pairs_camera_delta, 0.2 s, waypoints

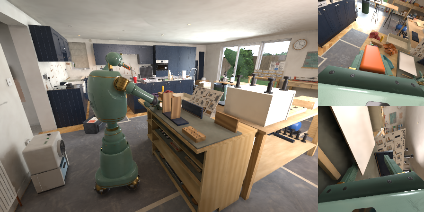R 61 -4 1619, 90 13 42, 24 -94 -23, 75. L -454 -549 1851, 67 28 69, 63 27 -73, 42. Base. Camera 1431, -1 -95 -32

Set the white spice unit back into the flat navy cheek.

R: position x=+6 y=+0 z=+3 rotation rx=+0.0 ry=-0.1 rz=+0.0 | L: position x=+0 y=-1 z=-1 rotation rx=+0.1 ry=+0.0 rz=-0.1 grip=-10 | base forward=+0 left=+0 turn_left=+0.0
